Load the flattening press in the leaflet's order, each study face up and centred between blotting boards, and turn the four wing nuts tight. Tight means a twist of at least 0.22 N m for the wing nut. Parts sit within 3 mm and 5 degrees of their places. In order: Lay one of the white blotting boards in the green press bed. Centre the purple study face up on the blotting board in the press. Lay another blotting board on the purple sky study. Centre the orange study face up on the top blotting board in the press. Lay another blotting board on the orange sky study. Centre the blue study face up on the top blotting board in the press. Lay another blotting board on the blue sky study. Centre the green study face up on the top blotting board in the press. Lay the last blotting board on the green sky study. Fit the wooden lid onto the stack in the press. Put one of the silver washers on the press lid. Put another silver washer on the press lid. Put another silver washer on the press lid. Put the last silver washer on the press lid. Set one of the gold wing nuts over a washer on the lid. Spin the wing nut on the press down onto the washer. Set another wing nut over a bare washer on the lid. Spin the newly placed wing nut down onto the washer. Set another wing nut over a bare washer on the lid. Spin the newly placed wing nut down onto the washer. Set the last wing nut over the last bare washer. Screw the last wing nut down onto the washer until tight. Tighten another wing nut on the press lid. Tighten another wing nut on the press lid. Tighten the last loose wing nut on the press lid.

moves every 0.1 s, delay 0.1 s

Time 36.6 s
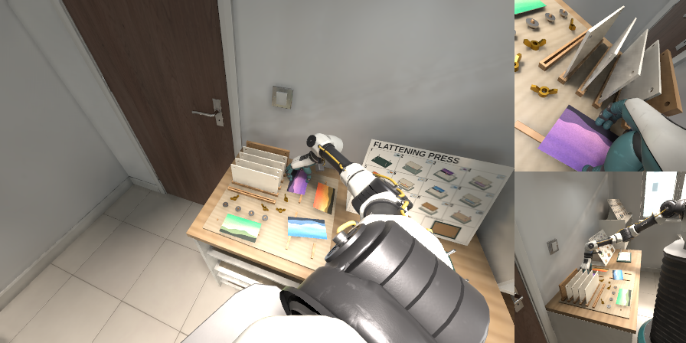C547 R553670400510599496407511536061t515509624i524583625m506587626r490541558l479541553e578600318 E460546

hold
R500496498
hold
hold
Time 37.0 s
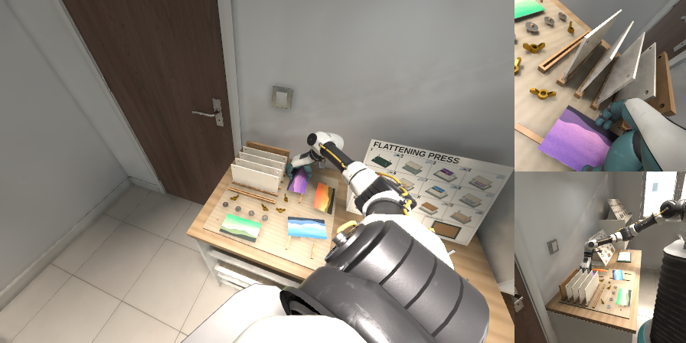C547 R553668400510599496407511536061t515509624i524583625m506587626r490541558l479541553e579599318 E460546

hold
hold
R500494498
R502488498499499500500
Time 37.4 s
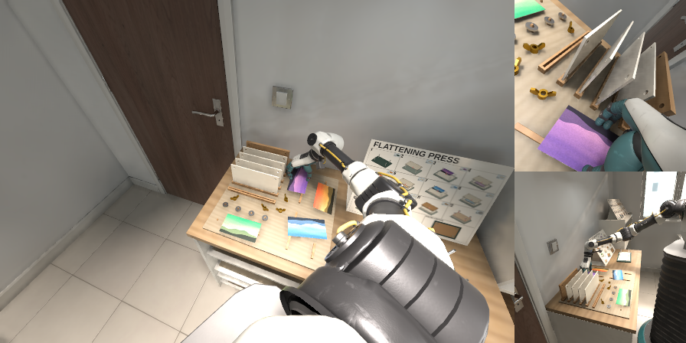C547 R553667400510599496407511536061t515509624i524583625m506587626r490541558l479541553e579599318 E460546

R508478496497499498500
R513468494494498496500
R514457494492498491500
R508448496491499487500
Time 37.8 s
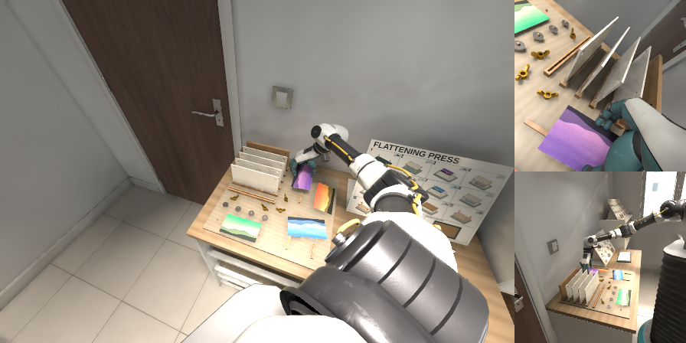C547 R557658399514599491407516534061t515509624i524583625m506587626r490541558l479541553e583593319 E460546

R492444501494501487500
R476445505498503491500
R463458506504504500500
R458472506507503509500
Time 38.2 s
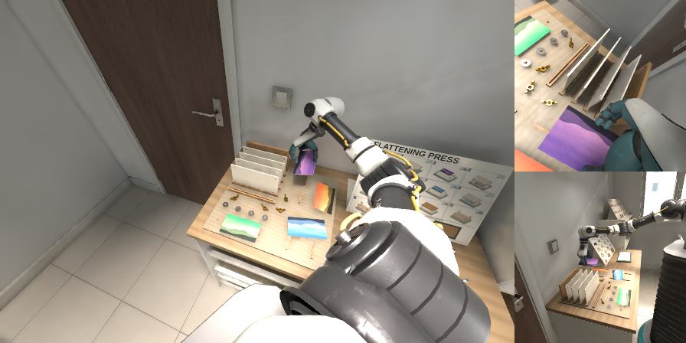C547 R553637400528595485411532534061t515509624i524583625m506587626r490541558l479541553e581589324 E460546

R464487503507502511500
R474495501506501509500
R486500499504500506500
R495499499
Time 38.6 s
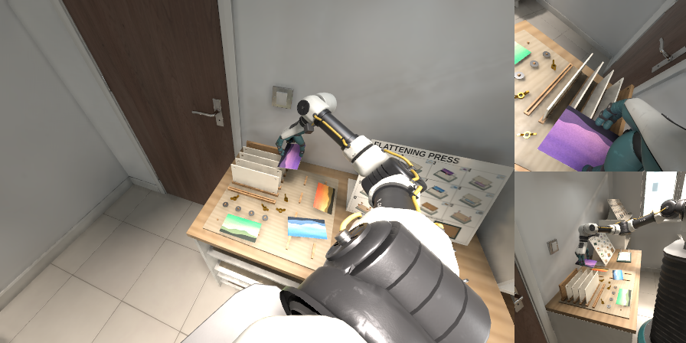C547 R539632402515599493409517538061t515509624i524583625m506587626r490541558l479541553e582588324 E460546

hold
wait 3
R500499499
R500499500
hold
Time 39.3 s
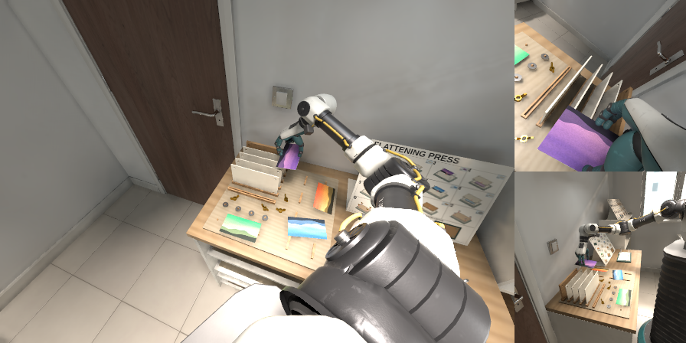C547 R539633402514599494409515538061t515509624i524583625m506587626r490541558l479541553e582588323 E460546

hold
hold
B500501498
B500503490
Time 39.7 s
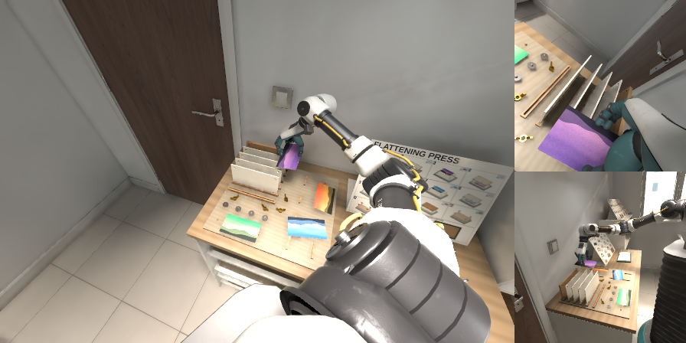C547 R539633402514599494409515538061t515509624i524583625m506587626r490541558l479541553e582588323 E460546

B499506479
B498510467
B498514456
B498517446
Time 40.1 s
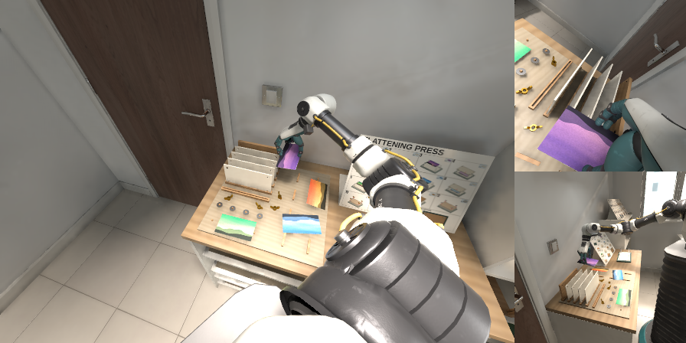C547 R538633402514599494409515538061t515509624i524583625m506587626r490541558l479541553e582588322 E460546

B498519438
B498521430
B498523424
B498524420
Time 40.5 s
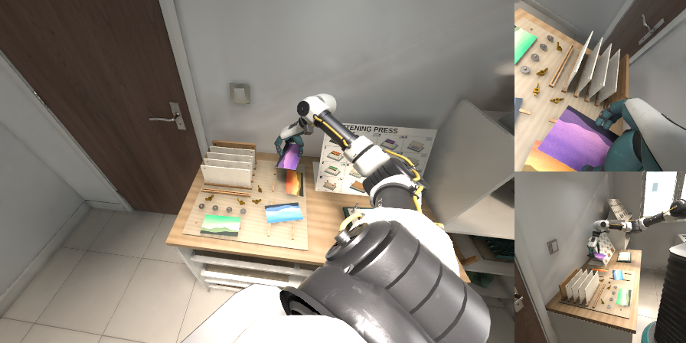C547 R538633402514599494409515538061t515509624i524583625m506587626r490541558l479541553e580588326 E460546

B498525417
B498526417
B498525419
B498524422
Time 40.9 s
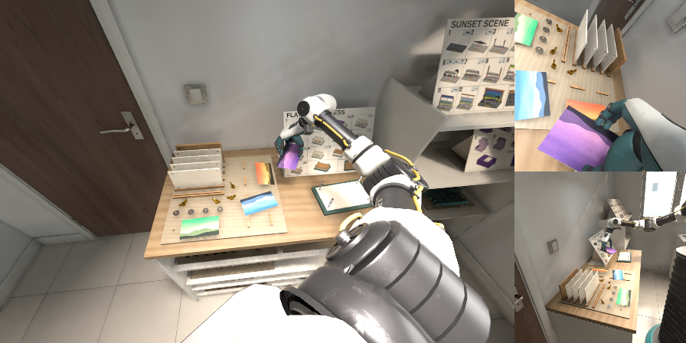C547 R538633402513599494409515538061t515509624i524583625m506587626r490541558l479541553e580588327 E460546

B498523425
B498521433
B498518440
B498515449
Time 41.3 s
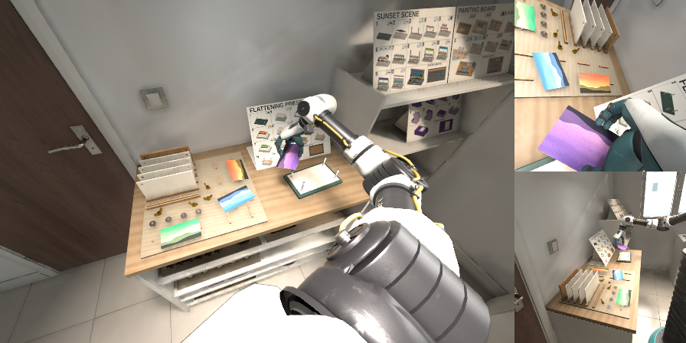C547 R539633402514599494409515538061t515509624i524583625m506587626r490541558l479541553e581588326 E460546

B498512458
B499509469
R499499499500500499500 B499506481
hold
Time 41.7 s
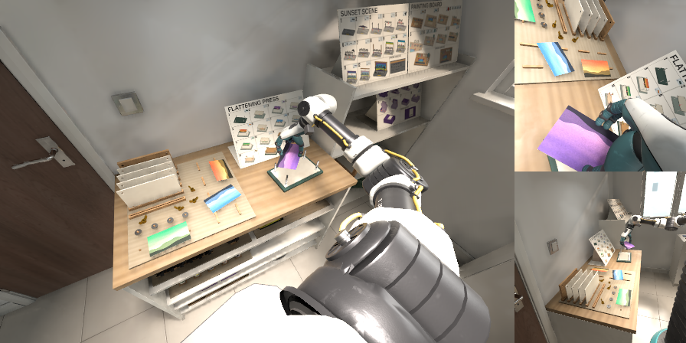C547 R539633403514599494409515538061t515509624i524583625m506587626r490541558l479541553e582588324 E460546

hold
hold
hold
hold
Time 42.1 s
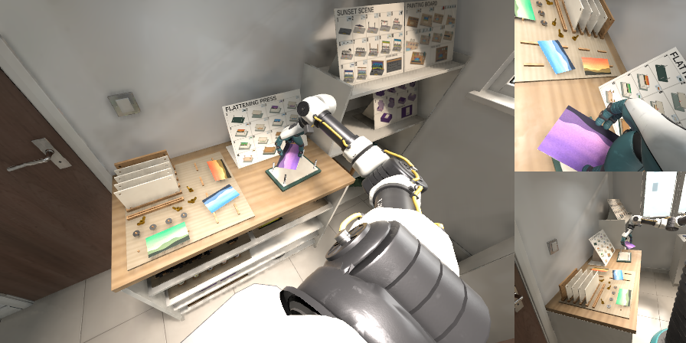C547 R539633402514599494409515538061t515509624i524583625m506587626r490541558l479541553e582588323 E460546

hold
hold
hold
R500499500500501500500
R502503504500505500500
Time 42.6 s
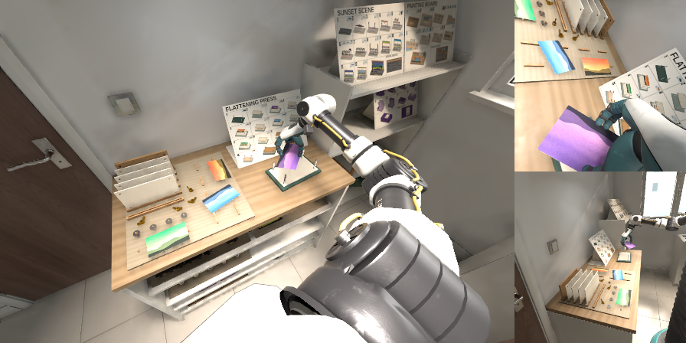C547 R539633402514599494409516538061t515509624i524583625m506587626r490541558l479541553e582588323 E460546

R505508509501511501500
R511516517503521503500
R518523524505529505500
R521529527506532507500
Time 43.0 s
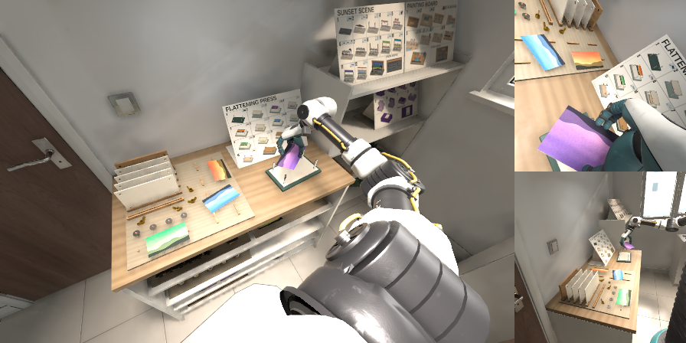C547 R541637406512599493416513552061t515509624i524583625m506587626r490541558l479541553e581590323 E460546

R521531525506530507500
R516526518505523505500
R511518511504515502500
R505508505503507500500
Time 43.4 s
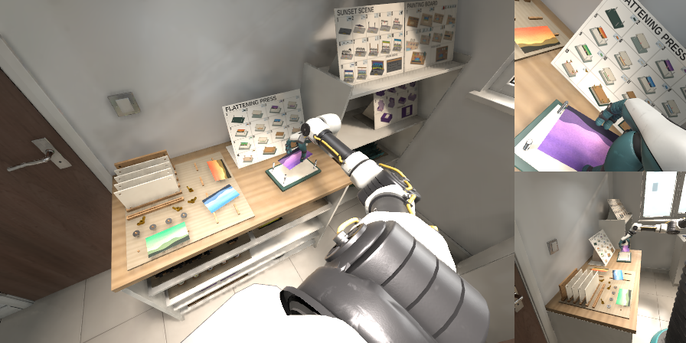C547 R548649416501600497443502582061t515509624i524583625m506587626r490541558l479541553e580596320 E460546

hold
R500498499501501500500
hold
R500498498
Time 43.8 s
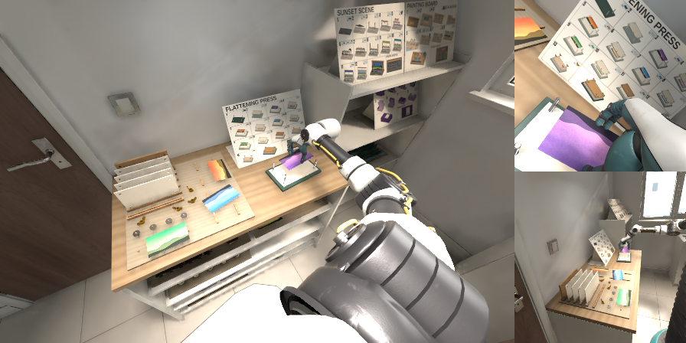C547 R550651418500600500448500585061t515509624i524583625m506587626r490541558l479541553e579597319 E460546

hold
hold
R498504498
R497511498
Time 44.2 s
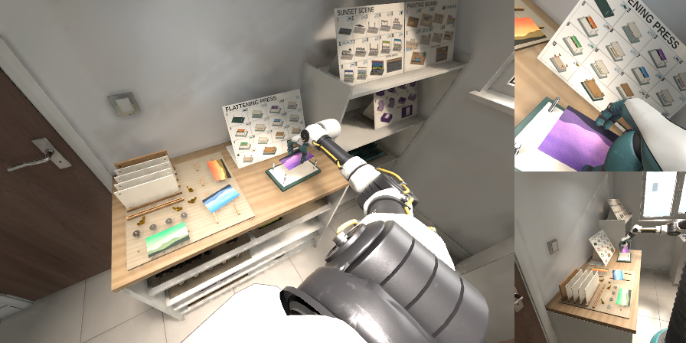C547 R550651418500600500448500586061t515509624i524583625m506587626r490541558l479541553e580597319 E460546

R497521498
R498526499
R498528498
R499525498
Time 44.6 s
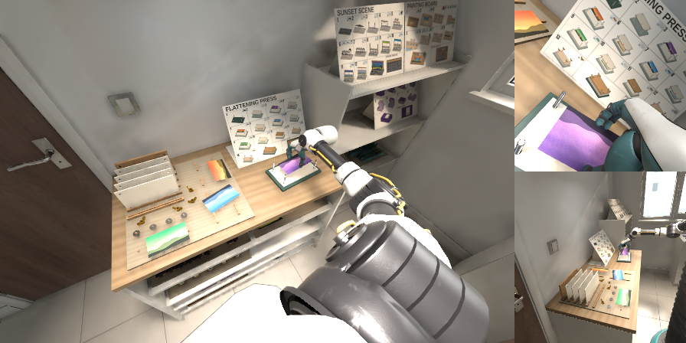C547 R549659418500600500448500586061t515509624i524583625m506587626r490541558l479541553e575602319 E460546

R499519498
R500513499
R500507499
R500502499
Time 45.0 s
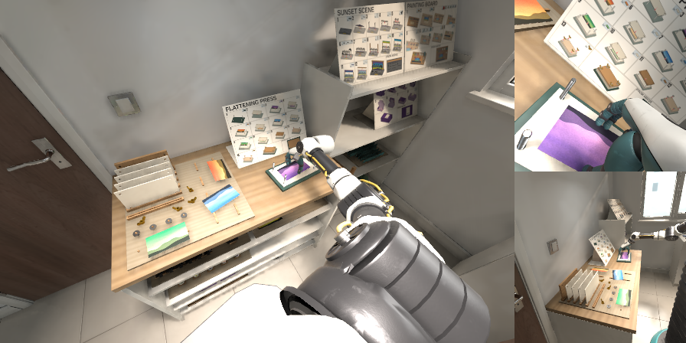C547 R549668418500600500448500586061t515509624i524583625m506587626r490541558l479541553e570605319 E460546

R499500498
hold
hold
hold
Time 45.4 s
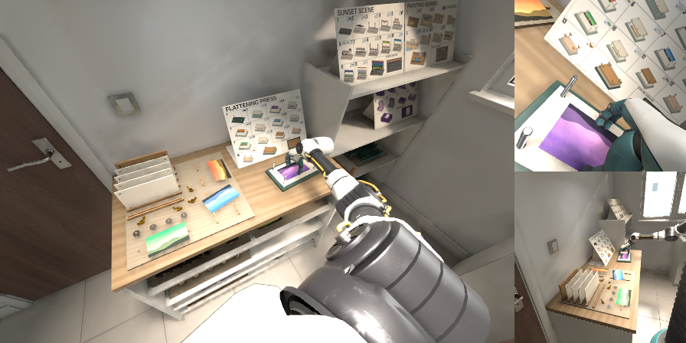C547 R549670418500600500448500586061t515509624i524583625m506587626r490541558l479541553e569606319 E460546

Rt500504500m500497499
Rt500499500i500504500m500500499r500500502l500500502
Rt500494500i500507500m500504500r500499506l501499506
Rt500492500i500508500m500505500r500500505l500499505
Rr500500504l500499504
